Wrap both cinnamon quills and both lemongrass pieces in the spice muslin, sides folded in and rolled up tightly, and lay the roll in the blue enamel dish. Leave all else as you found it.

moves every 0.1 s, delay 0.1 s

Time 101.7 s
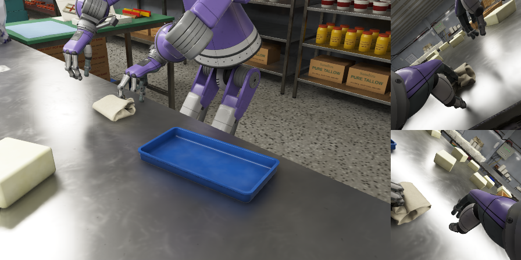C527 R408593531499600499451499413021t515529625i524565626m506565625r490540566e400552626 L450610520480596482571527565069t515495626i525412627m508410627r490459563e496550476

L503482503t500506499
L499475500501500499500e496487495
L495473496502500497500e497481492
L489477490504500495500e503479488
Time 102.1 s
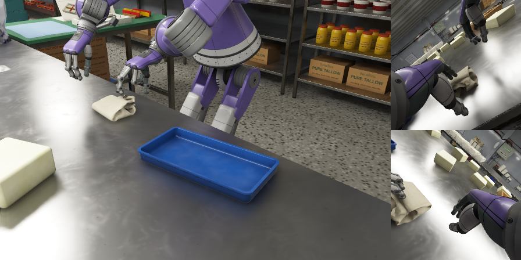C527 R408593531499600499451499413021t515529625i524565626m506565625r490540566e400552626 L450600521482597483571525566085t515504625i524403626m506403625r490460566e495546474

L485485486506500493500e507480487
L483492483507500493500e510481487
L481493482507500493500e509481488
L482494483507500493500e508483491
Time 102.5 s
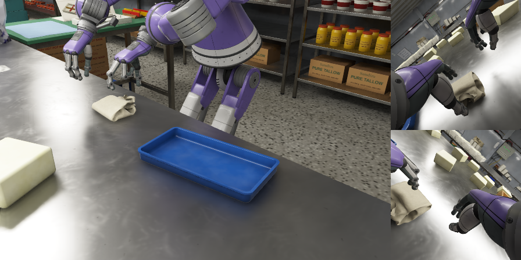C527 R408593531499600499451499413021t515529625i524565626m506565625r490540566e400552626 L444596515491599492573512567085t515504625i524403626m506403625r490460566e499538469

L483494484506500493500e505485493
L487495488505500495500e503489496
L491497492504500497500
hold
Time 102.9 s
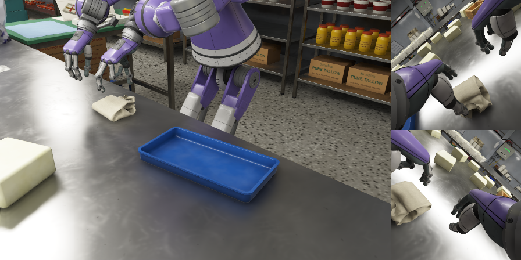C527 R408593531499600499451499413021t515529625i524565626m506565625r490540566e400552626 L439594511499600499573501568085t515504625i524403626m506403625r490460566e500533467

hold
hold
L497506497
L493513494500500499500
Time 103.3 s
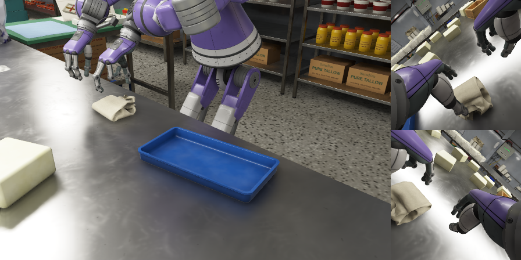C527 R408593531499600499451499413021t515529625i524565626m506565625r490540566e400552626 L438594510499600500573501568085t515504625i524403626m506403625r490460566e501533466

L491520491
L490524491
L494526494e499511504
L497524497e499510504
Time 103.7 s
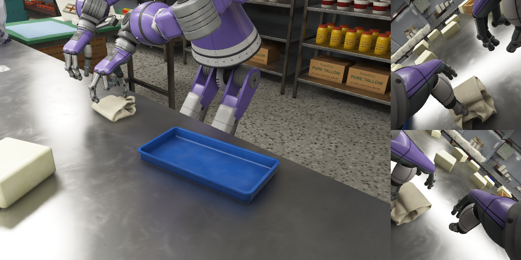C527 R408593531499600499451499413021t515529625i524565626m506565625r490540566e400552626 L434602506501600500573500568085t515504625i524403626m506403625r490460566e501536467

L500521500e500510504
L501519501e500510504
L501515501
L501509501
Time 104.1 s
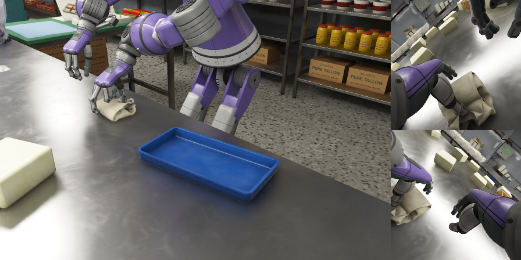C527 R408593531499600499451499413021t515529625i524565626m506565625r490540566e400552626 L434611506501600500573500568085t515504625i524403626m506403625r490460566e501540469

L500504500
hold
hold
L500500500499499500500t500499500
